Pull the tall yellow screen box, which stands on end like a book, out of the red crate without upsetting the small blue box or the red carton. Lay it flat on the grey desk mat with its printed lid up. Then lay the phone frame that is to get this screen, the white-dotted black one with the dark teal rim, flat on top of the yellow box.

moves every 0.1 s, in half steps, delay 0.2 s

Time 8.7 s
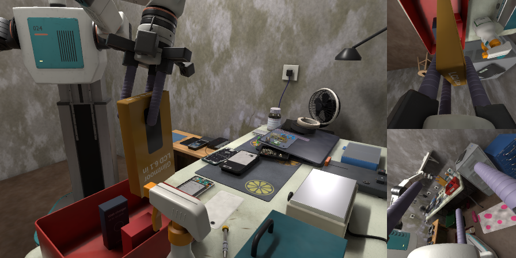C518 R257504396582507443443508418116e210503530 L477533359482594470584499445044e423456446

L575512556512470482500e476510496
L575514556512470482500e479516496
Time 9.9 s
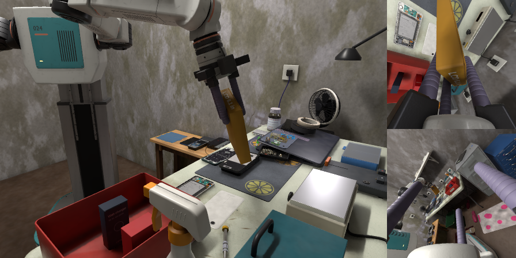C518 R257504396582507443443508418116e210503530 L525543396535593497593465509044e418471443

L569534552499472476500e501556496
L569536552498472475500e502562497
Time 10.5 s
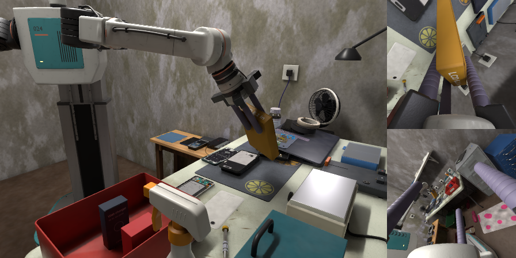C518 R257504396582507443443508419116e210504530 L547553413558581510573443537044e421490441

L546562535493480474500e505584515
L531558525496484481500e502578518
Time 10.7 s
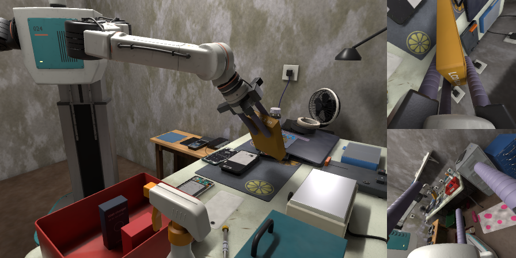C518 R257504396582507443443508418116e210504530 L554558418565575515563436545044e423498442

L521550516499490487500e502554516
L510530507499496494500e497526508
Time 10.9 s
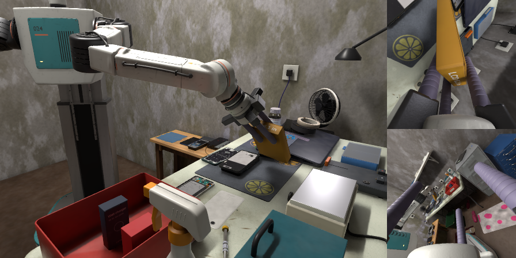C518 R258504396582507443443508418116e210504530 L559565422571568519552432551044e424507443

L503510502e492506502
Le491498499
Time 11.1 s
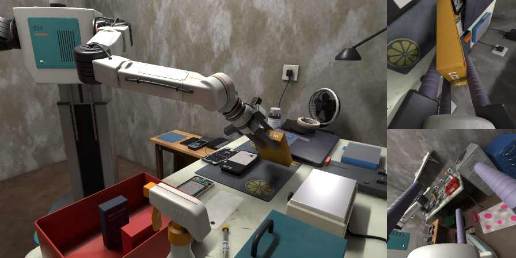C518 R258504396582507443443508418116e210503530 L561570424573565521547430553044e426514445

L502502501500500500500
hold
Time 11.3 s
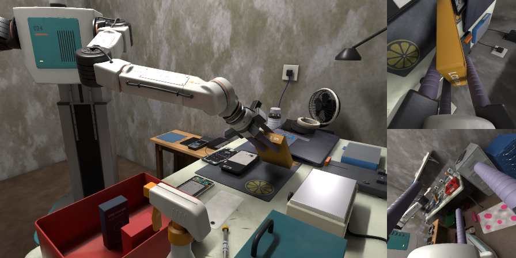C518 R257504396582507443443508419116e210503530 L561572424573564521546430554044e426515445

L503504499
L503508499
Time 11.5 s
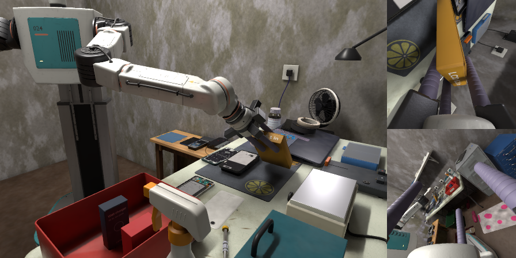C518 R257504396582507443443508418116e210503530 L561572425573564521546430554044e426515445

L501516498
L501520498
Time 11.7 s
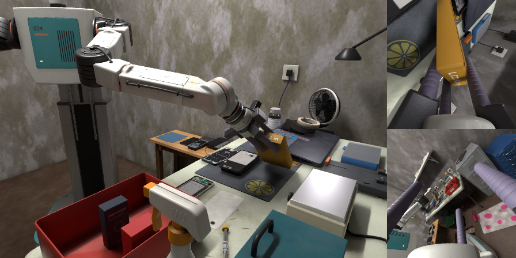C518 R257504396582507443443508418116e210503530 L562572424573564521546430554044e426515446

L501518498500500500524
L503512499
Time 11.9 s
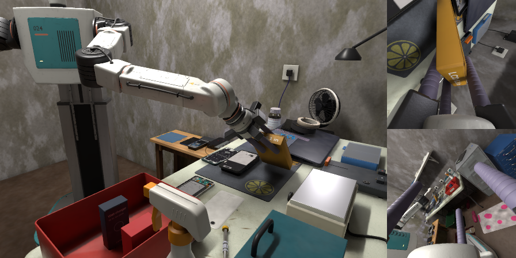C518 R257504396582507443443508418116e210503530 L561574424573564521546430554044e426516446

hold
hold
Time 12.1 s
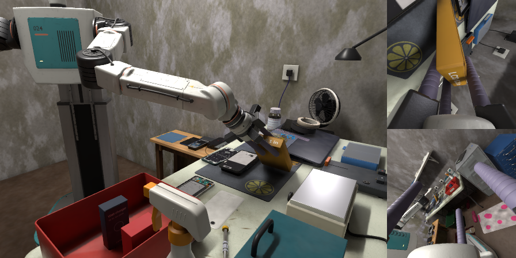C518 R257504396582507443443508418116e210503530 L562575424573564521546430554048e426516446

L498504499
L494510494
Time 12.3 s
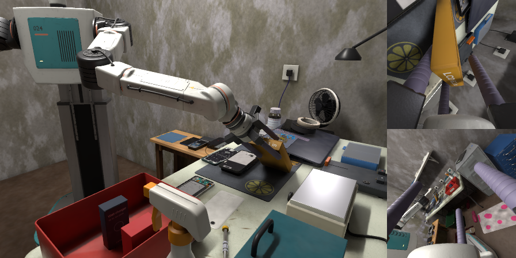C518 R257504396582507443443508418116e210503530 L562575424574564521546430554068e427516446

L492516487
L485524479
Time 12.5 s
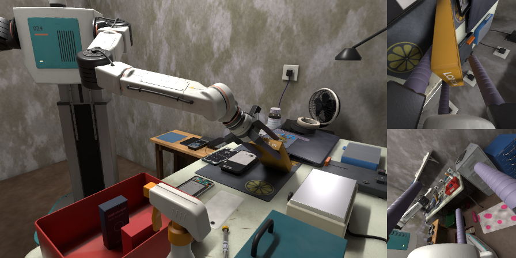C518 R257504396582507443443508418116e210503530 L561575424574564521546430554068e426516446

L481530474
L480534472
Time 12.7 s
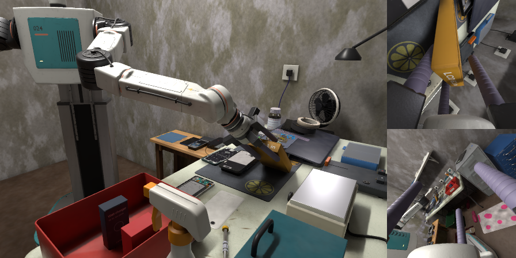C518 R257504396582507443443508418116e210503530 L560577423573564521546430554068e426517446

L480534472
L480532472
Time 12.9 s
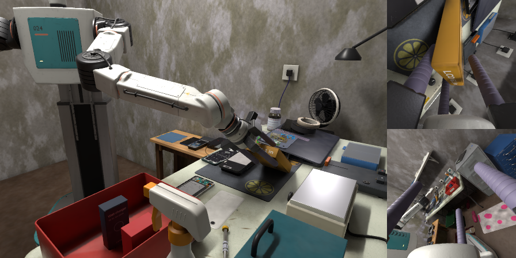C518 R257504396582507443443508418116e210503530 L557581420573564521546430554068e425519447

L478532471
L480532472e492520509
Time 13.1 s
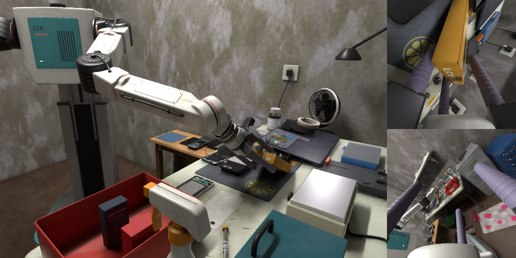C518 R257504396582507443443508418116e210503530 L555584417574564521546430554068e425521448

L480532472
L482526476
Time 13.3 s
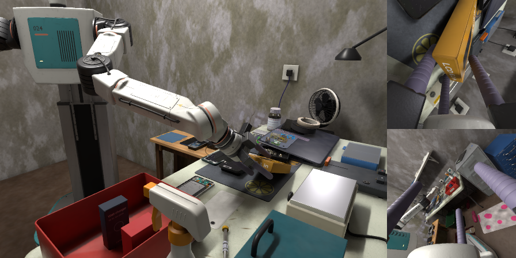C518 R257504396582507443443508418116e210503530 L552588414574564521546430554068e425523449

L485518479
L489512483
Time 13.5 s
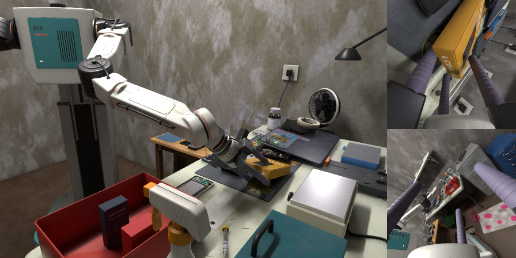C518 R257504396582507443443508418116e210503530 L551590411574564521546430554068e426524449

L490506486
L492502487
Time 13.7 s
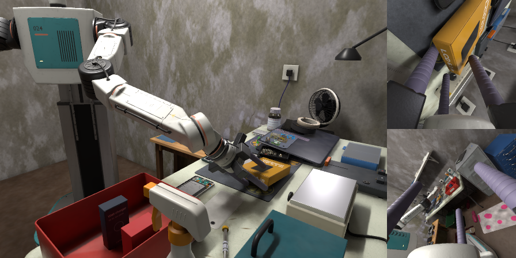C518 R257504396582507443443508418116e210503530 L549592409574564521546429554068e426525449

L490500486
L492500487
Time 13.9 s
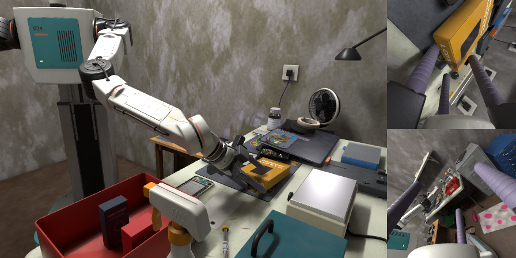C518 R257504396582507443443508418116e210503530 L547593407574564521546430554068e426525449

L495500490
hold
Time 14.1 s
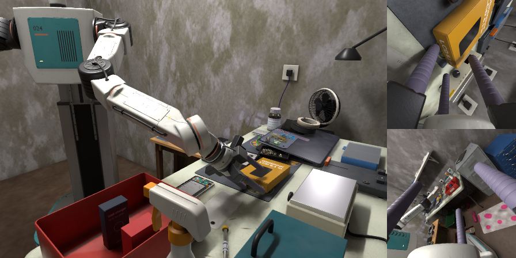C518 R257504396582507443443508418116e210503530 L546592406574564521546430554068e426524449

L501502498
hold
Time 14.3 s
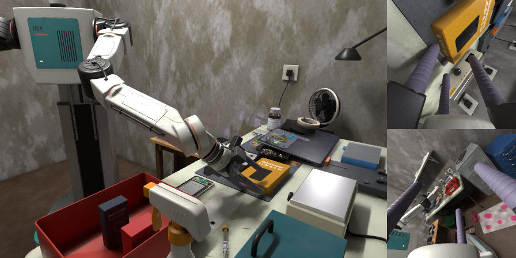C518 R257504396582507443443508418116e210503530 L545592405574564521546430554068e426524449

hold
hold
hold
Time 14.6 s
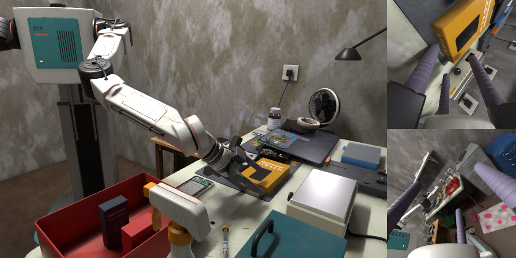C518 R257504396582507443443508418116e210503530 L545592405574564521546430554068e425524449

L497486508504504505500
L492470519510510511500
L489462531512516518500
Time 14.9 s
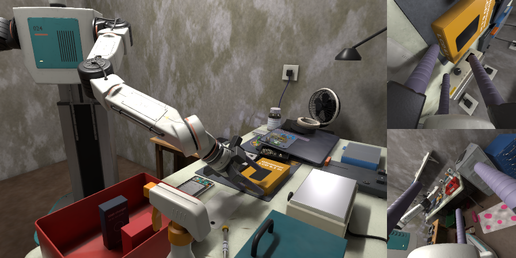C518 R258504396582507443443508418116e210503530 L545591406573565521548430553068e424523448

L485468541515522524508e464422474
L484474550519524526500e474402474
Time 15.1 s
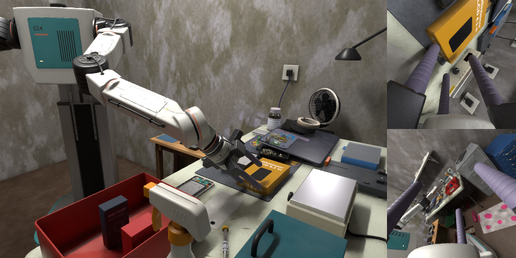C518 R258504396582507443443508418116e210503530 L544588408571567520553430548068e422521447

L484482554519526526500e483398479
L483488556517528528518e495396485
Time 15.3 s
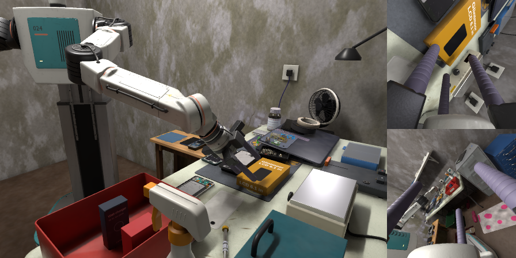C518 R257504396582507443443508418116e210503530 L542583414565574518565434537069e418507443

L482490560517530528500e509390489
L483492563517530528510e528380497
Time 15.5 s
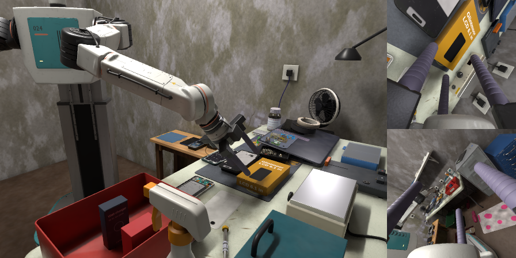C518 R257504396582507443443508418116e210503530 L540582420559579516575439525087e418496442

L482496565515532529500e542378506
L481496562512534529500e551384514
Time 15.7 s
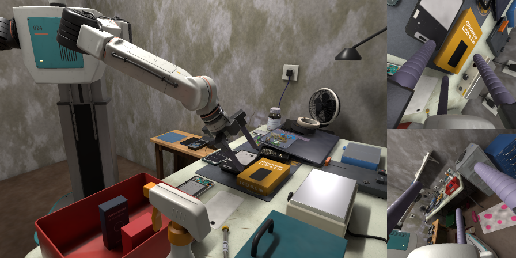C518 R257504396582507443443508419116e210504530 L537581427552584515583446512097e421484441

L482498565512536529511e553398521
L481502566512536529500e556410527
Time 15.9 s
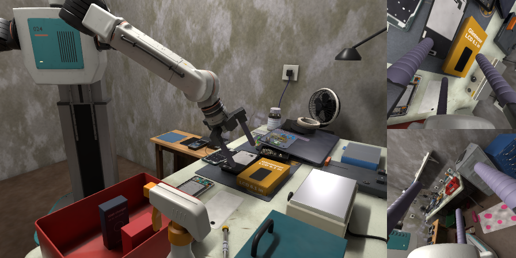C518 R257504396582507443443508418116e210503530 L535580434545589512589455499097e427471443

L482504567510538528506e564418534
L482506567507540526500e568420542
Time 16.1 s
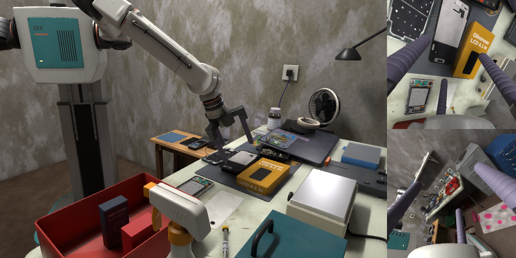C518 R257504396582507443443508418116e210503530 L533580441537593510592465484108e434461446

L480508571506540528500e574428548
L479510572505542529500e581438555
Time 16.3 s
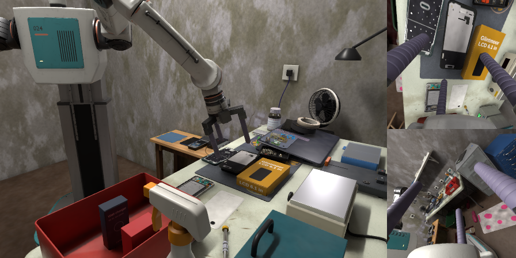C518 R257504396582507443443508418116e210503530 L531580447531595508592472473114e438457448

L480516571502544530500e585450560
L481524566500544526500e586464563
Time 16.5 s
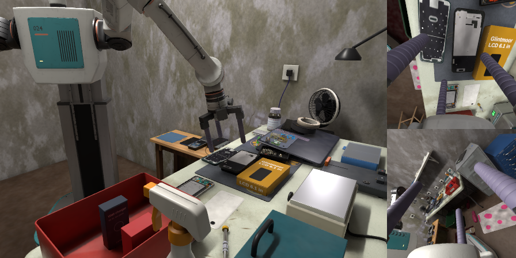C518 R257504396582507443443508418116e210503530 L528581457519598505588485455114e452446456

L482530560499540523500e579478559
L486532543497530519500e561494545
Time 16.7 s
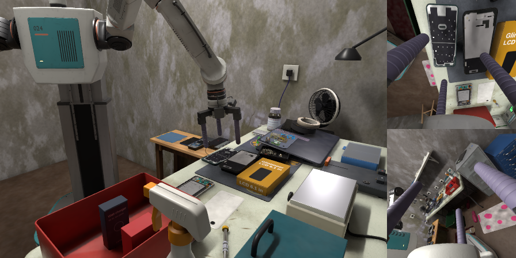C518 R257504396582507443443508418116e210503530 L525584464510599502580493440114e462442464

L491530528497520512500
L497524512
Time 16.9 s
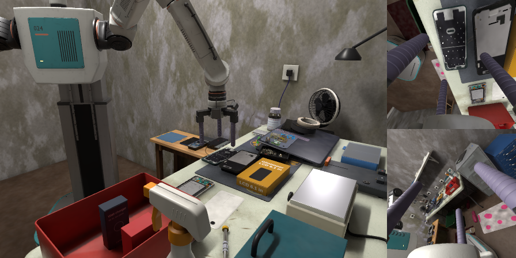C518 R257504396582507443443508418116e210503530 L524586469504600501574498433114e467441467

L502514501502502501500
L504506498502500501500
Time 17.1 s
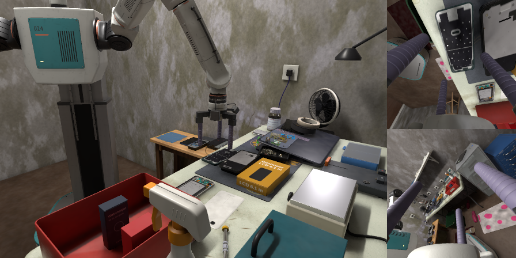C518 R258504396582507443443508418116e210504530 L523589471500600499570499428114e472442471

hold
hold
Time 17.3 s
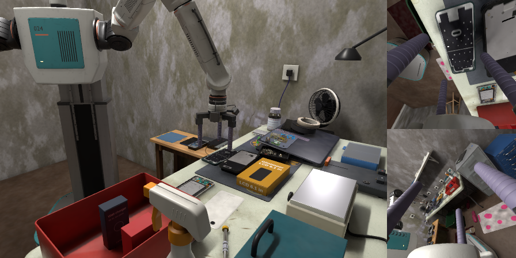C518 R257504396582507443443508418116e210504530 L523590471500600500569500428114e473443471

hold
hold
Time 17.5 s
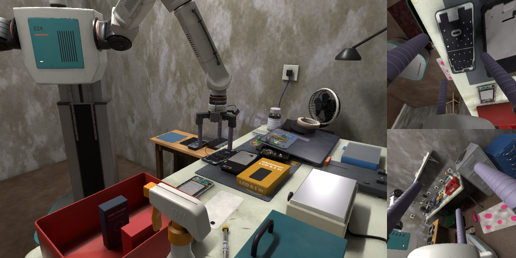C518 R257504396582507443443508418116e210504530 L523590471500600500570500428114e473443471

hold
L501504498
L501504496
hold
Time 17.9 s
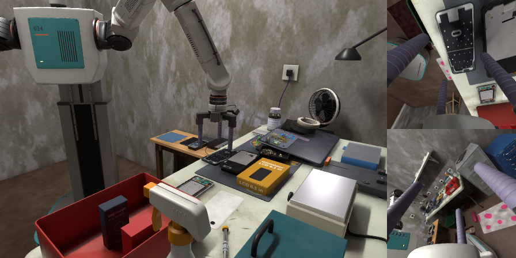C518 R257504396582507443443508418116e210504530 L523590471500600500570500428114e473443471

hold
L502512497498500499500
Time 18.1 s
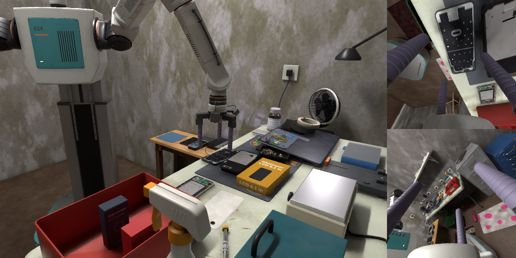C518 R257504396582507443443508418116e210504530 L523590471500600500570500428114e473444470

L501520496
L501530496498500499500
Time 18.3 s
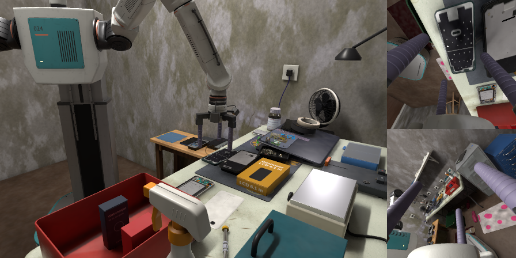C518 R257504396582507443443508418116e210504530 L523591471500600499570499428114e474444471

L502536494
L503534495498500499500
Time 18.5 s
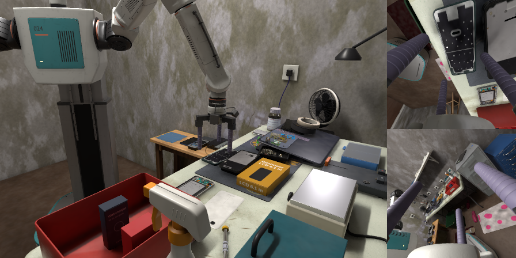C518 R257504396582507443443508418116e210504530 L522594471501600499570499428114e475445471

L502530497
L501522498
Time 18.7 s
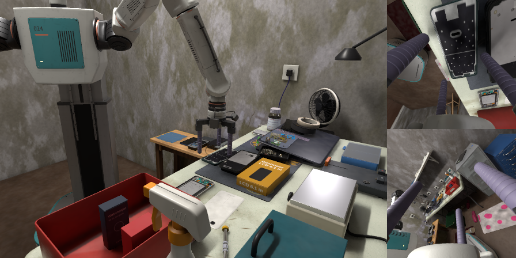C518 R257504396582507443443508418116e210504530 L523598470501600498570498428114e478448471

L501516498
hold
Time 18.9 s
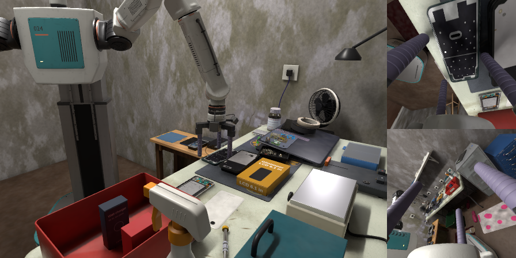C518 R257504396582507443443508418116e210504530 L523600470501600498570498428114e478449472

hold
L500506500
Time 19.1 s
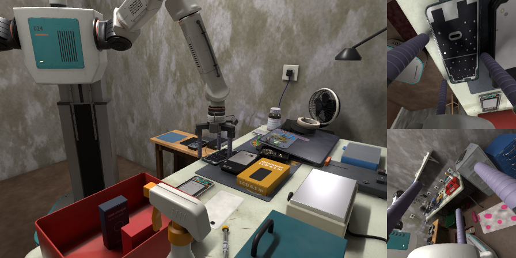C518 R257504396582507443443508418116e210504530 L523600470502600498570497428115e480450472

L500506500502500501485
hold
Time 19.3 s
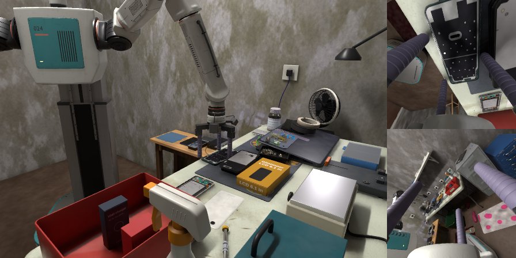C518 R257504396582507443443508418116e210504530 L523600470502600497570497428115e480450472

hold
hold
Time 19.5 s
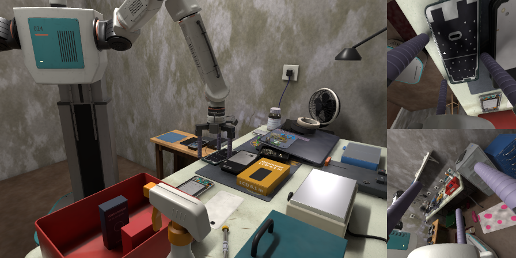C518 R257504396582507443443508418116e210504530 L523601470502600498570497428114e479450472

hold
hold
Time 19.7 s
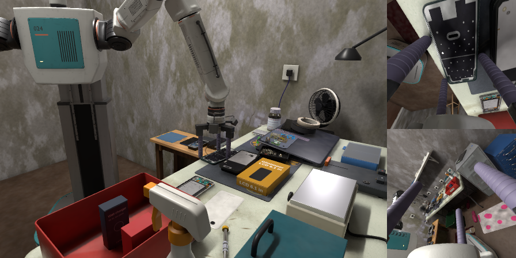C518 R257504396582507443443508418116e210504530 L522601470502600498570497428105e479450472

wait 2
L503490499
L505474496e478478493
